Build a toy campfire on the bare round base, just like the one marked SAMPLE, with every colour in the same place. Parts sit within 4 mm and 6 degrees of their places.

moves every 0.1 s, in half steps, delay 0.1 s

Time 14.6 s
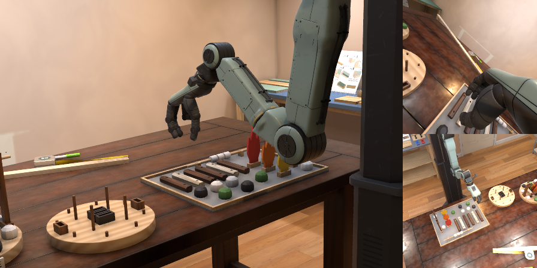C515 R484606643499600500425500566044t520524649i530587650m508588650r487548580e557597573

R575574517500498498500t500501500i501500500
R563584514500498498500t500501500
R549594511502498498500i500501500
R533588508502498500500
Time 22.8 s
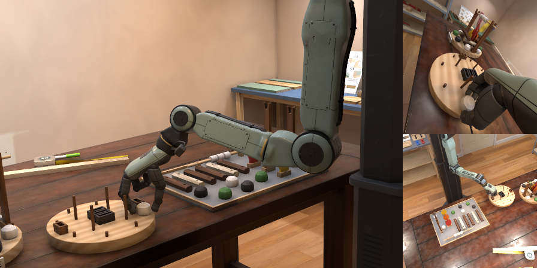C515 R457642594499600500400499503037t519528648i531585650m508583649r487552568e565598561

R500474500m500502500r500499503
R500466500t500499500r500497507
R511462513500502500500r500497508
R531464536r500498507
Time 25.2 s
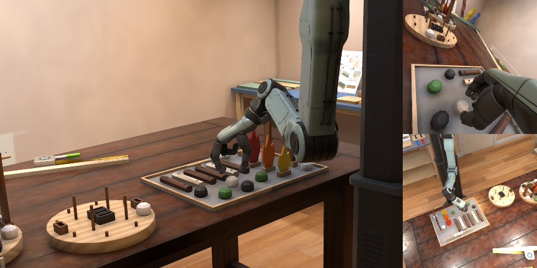C515 R518639658499600500402499518040t519527648i531586650m508586650r487548580e566597574

R502520500500502498500
R504540502500506498500
R504542502
R502532500
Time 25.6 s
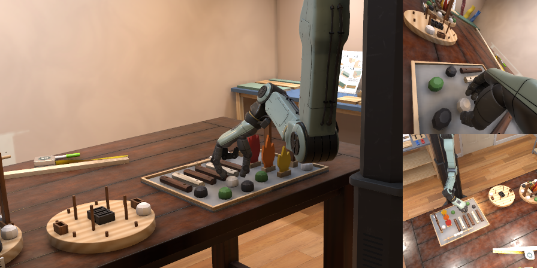C515 R519643658500600500402500520040t519527648i531586650m508586650r487548580e566597573

R500518498
hold
R500500500
hold
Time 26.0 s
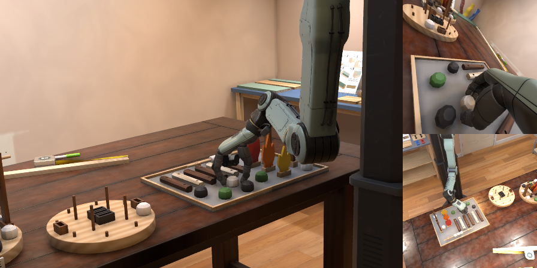C515 R519648658500600500402500521040t519527648i531586650m508586650r487548580e566597572

Ri500499500m500499500
Rt500503500i500496500m500496500
Rm500496500
Rt500503500i500496500m500496500
Rt500498500i500496500m500496500
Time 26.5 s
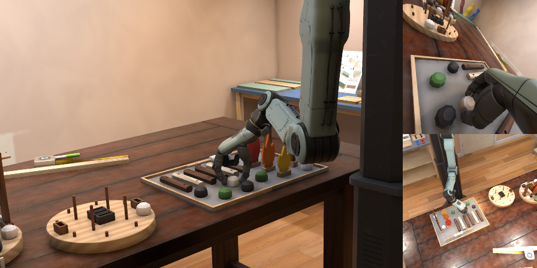C515 R519648658500600500402500521035t519529648i531583650m508582650r487548580e566597572

Rt500499500i500501500m501500500
Rt501507499i500499499m500498499r500500498
Rt502515497i499495499m500496498r500500496
R500498500t501517496i499492498m499492497
R500488500t501515497r500500496
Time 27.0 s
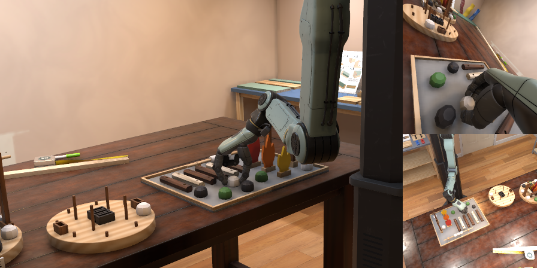C515 R519648658500600500402500521032t520530648i531582649m508581649r487548578e566597572

R498474498t501515497i499491498m500491497r500500497
R483454483500494500500r500500497
R466438466500488500500t501515497r500501497
R453444453500480500500r500501497
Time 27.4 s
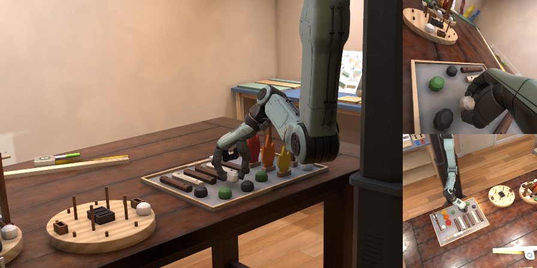C515 R517642657500600500402500519030t520531648i531580649m508580649r487548573e566597572

R442458444498472500500
R434466436498472500500t501516496r500501497
R429468431498474500500
R427470427498476502500
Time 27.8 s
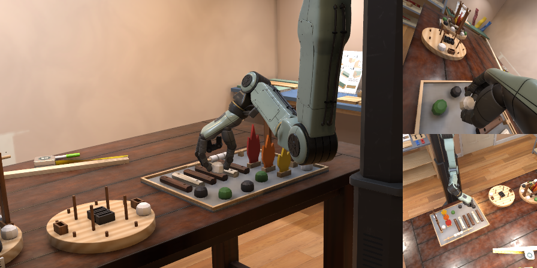C515 R507632647501600501400501504030t519531648i531580649m508580649r487549570e564597572

R425470427498476502500r500502499
R425470425498476502500
R425470427498478502500
R425470427498478500500
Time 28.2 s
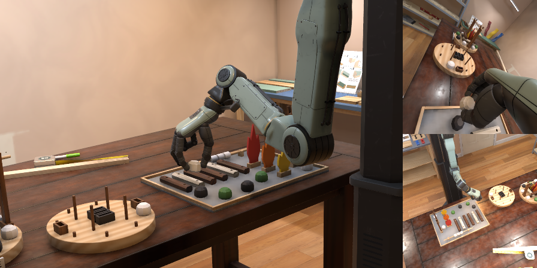C515 R488624628501600501402501483030t519531648i531580649m508580649r487552568e561597571

R423468427498476500500
R425470427498476502500
R425470427498478502500
R425470427498478502500
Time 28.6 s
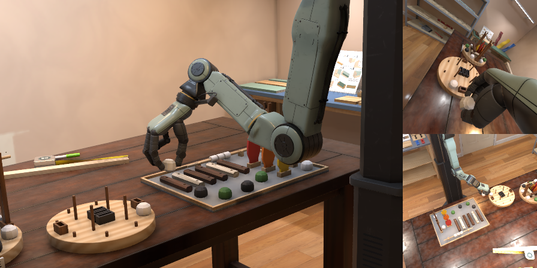C515 R471618613501600501406501466030t519531648i531580649m508580649r487552568e554596573

R423468427498476502500
R423468427498476502500
R423470427498478502500
R425470427498476502500
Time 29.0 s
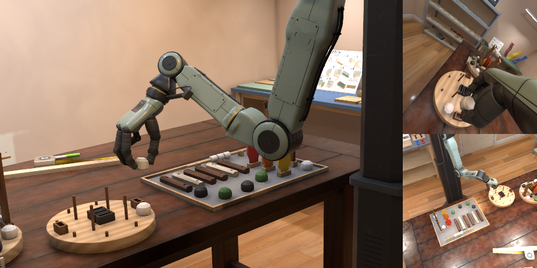C515 R457612598501600501413501451030t519531648i531580649m508580649r487552568e542593576

R425472427498476502500
R423480425498472502500
R423490427498468500500
R427508433498466500500
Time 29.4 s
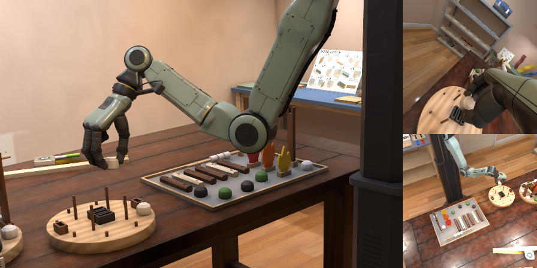C515 R438605580501600501425501434030t519531648i531580649m508580649r487552568e527588576

R436530438498466502500
R444556446498468502500
R455578455498470502500
R468594470498472502500
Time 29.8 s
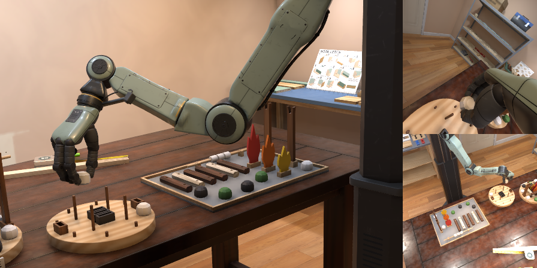C515 R423612567501600501445501417030t519531648i531580649m508580649r487552568e514581574

R481598483498474502500
R489584493498480504500
R496562496500486504500
R500532500t500516496m500493498
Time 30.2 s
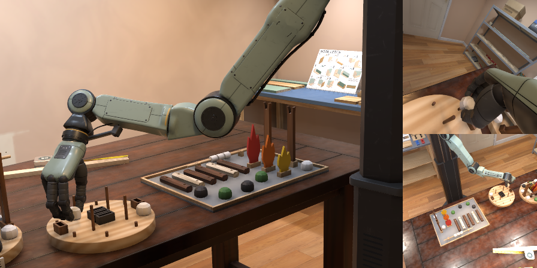C515 R418632562501600500462500408030t519531648i531580649m508580649r487552568e508577573

R502510500
hold
hold
hold
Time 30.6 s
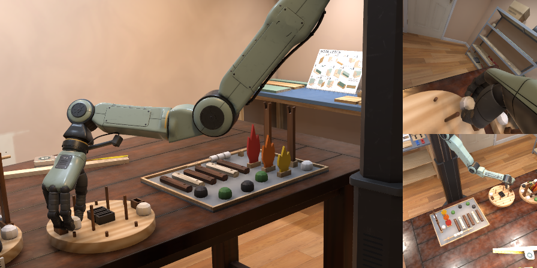C515 R418636561500600500465500406030t519531648i531580649m509580649r487552568e507577573

hold
hold
R500502500506506500500
R500504498512514499500
R500506496512514499500
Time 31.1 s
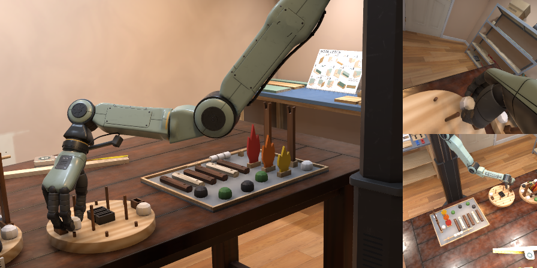C515 R418637562500600503461503408030t519531648i531580649m509580649r487552568e508577573

R500510498508510499500
R502516500504506500500
R500518500
R500510500
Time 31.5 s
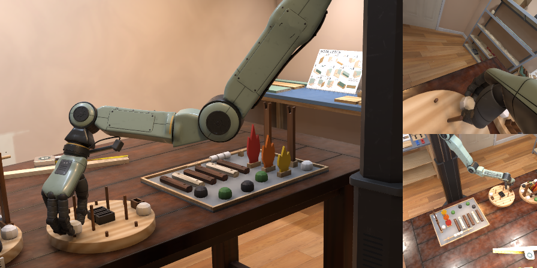C515 R418640561501600509455508411030t519531648i531580649m509580649r487552568e510579570

hold
hold
hold
R500506500
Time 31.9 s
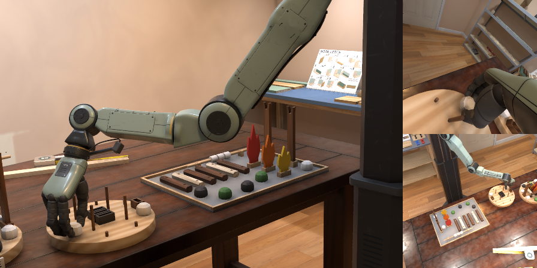C515 R418640561501600509455508411030t519531648i531580649m509580649r487552568e510579570

R500512500
hold
hold
Rt501512497i499495499m499494498
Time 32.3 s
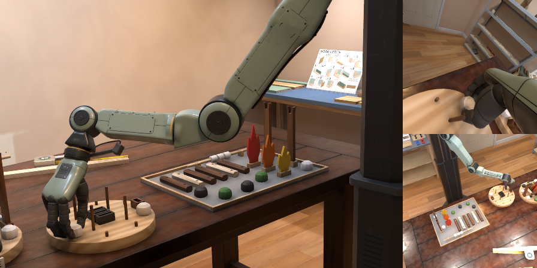C515 R418641561501600509455508411030t519531648i531580649m509580649r487552568e510579570

Rt500504499i500498499m500498499
Rt500499500i500501500m501500500
Rm500501500
Ri500501500m500501500
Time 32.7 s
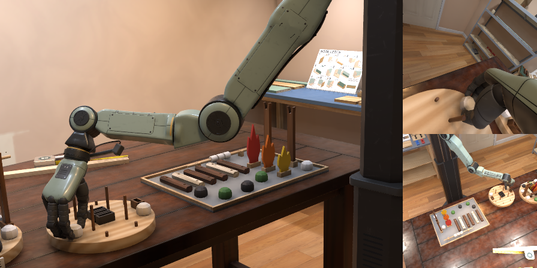C515 R418642561501600509455508411033t519529648i531581649m509581650r487552568e510579570

Rt500499500i500501500m500501500
Rt500498500i500503500m500503500
Rt500497500m500503500
Rt500498500r500500501
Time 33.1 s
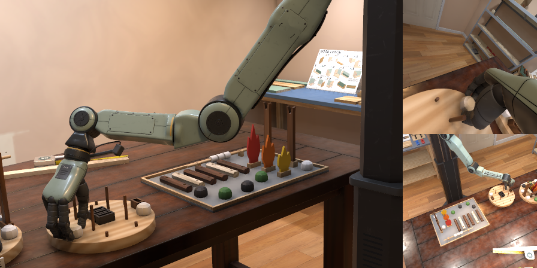C515 R418642561501600509455508411037t519528648i531584649m509584650r487552568e510579570

Rr500498505
R500498500t501500500i500501500m500501500r500497508
R500490500r500497508
R500480500r500499506
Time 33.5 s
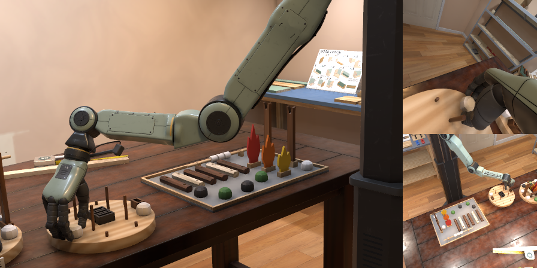C515 R418642561501600509455508411040t519526648i531585649m509586650r487549574e510579570

R500470500r500500504
R500464504r500500502
R495466516500506500500
R494470532500516500500
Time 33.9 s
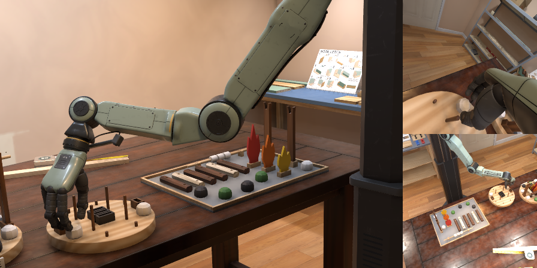C515 R418635562501600509455508411041t519526648i531586650m509586650r487549579e511579570

R510470551498526500500
R529468566496532502500
R547468577496534502500
R560470582498534502500
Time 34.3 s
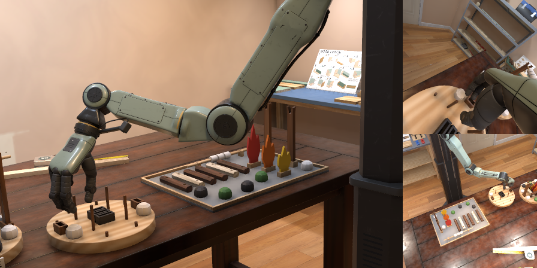C515 R421628574501600506437506422041t519526648i531586650m509586650r487549579e516582574

R568478580498532502500
R575488575498528500500
R581498569500522500500
R586504562500516498500
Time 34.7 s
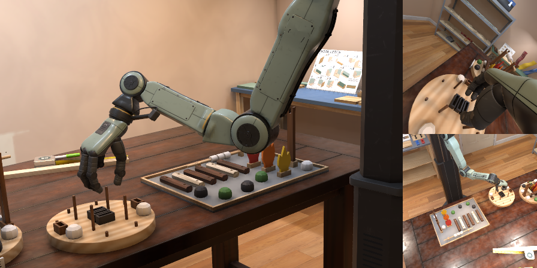C515 R437623591500600504421503439041t519526648i531586650m509586650r487549579e530589577

R592510558498512498500
R596516554498512498500
R596520550500510498500
R595520546500508498500
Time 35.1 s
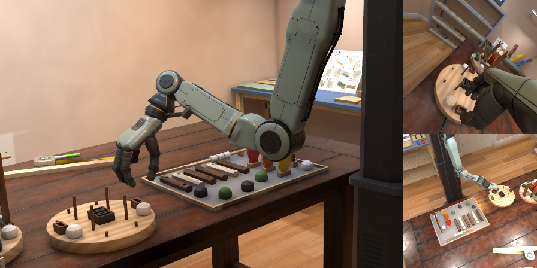C515 R458625603500600503415502447041t519526648i531586650m509586650r487549579e545594575

R595520546500510498500
R595522548500510498500
R595522548500510498500
R595520548500510498500
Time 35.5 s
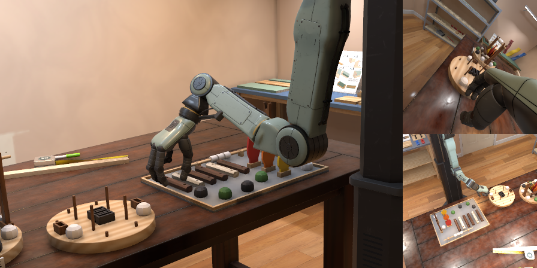C515 R479629614500600502411501454041t519526648i531586650m509586650r487549579e558597571

R595520548500510498500
R595522548500510498500
R592524550500512498500
R584526554498514498500
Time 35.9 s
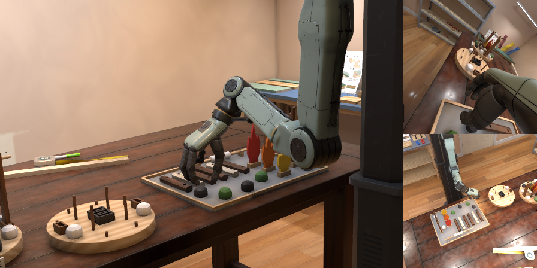C515 R500634624499600501408500462041t519526648i531586650m509586650r487549579e565598566

R566526550498516498500
R543522539500514498500
R519514521500508496500
hold
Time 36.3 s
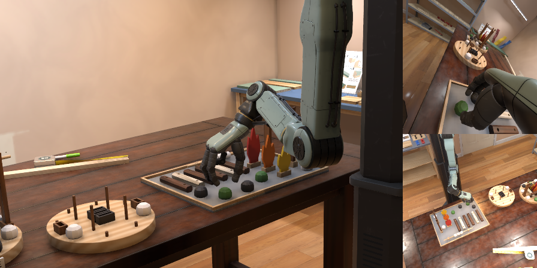C515 R513639633499600500404499472041t519526648i531586650m509586650r487549579e566598566

R500500502502500498500
hold
hold
hold
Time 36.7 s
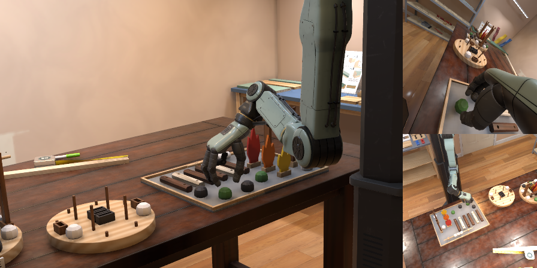C515 R513639634500600500404500472041t519526648i531586650m509586650r487549579e566598567

R494518498500496500500
R492536497500494500500
R494540496
R498536498
